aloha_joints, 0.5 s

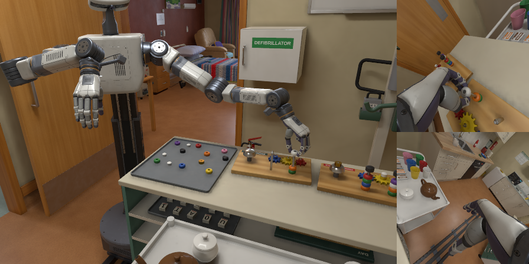R joints 88 13 -76 86 -128 90 -112, 625 21 329, 0 0 -100, 100 0 0, 96, tips 15 -12 123, 21 106 124, 4 106 125, -13 107 122, -28 104 102. L joints 38 50 6 45 30 -60 4, 561 738 121, 0 0 -100, -77 -64 0, 21, tips 15 -28 124, 24 -66 126, 6 -64 125, -10 -42 56, -22 -42 51. Torso joints 796. Base. Camera 1531 250 640, -92 10 -39, 11 99 -2
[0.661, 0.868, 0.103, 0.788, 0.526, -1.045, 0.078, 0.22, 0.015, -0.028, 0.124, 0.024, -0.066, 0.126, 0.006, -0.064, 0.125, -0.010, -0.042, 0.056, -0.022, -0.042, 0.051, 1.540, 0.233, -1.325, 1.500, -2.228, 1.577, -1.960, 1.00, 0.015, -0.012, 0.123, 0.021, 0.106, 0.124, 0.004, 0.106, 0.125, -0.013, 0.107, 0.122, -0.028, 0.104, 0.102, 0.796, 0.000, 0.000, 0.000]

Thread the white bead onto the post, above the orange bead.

[0.654, 0.862, 0.104, 0.776, 0.525, -1.028, 0.075, 0.06, 0.017, -0.035, 0.123, 0.023, -0.060, 0.124, 0.006, -0.061, 0.124, -0.010, -0.043, 0.056, -0.021, -0.041, 0.052, 1.540, 0.233, -1.325, 1.500, -2.228, 1.577, -1.961, 1.00, 0.015, -0.012, 0.123, 0.021, 0.106, 0.124, 0.004, 0.106, 0.125, -0.013, 0.107, 0.122, -0.028, 0.104, 0.102, 0.796, 0.000, 0.000, 0.000]
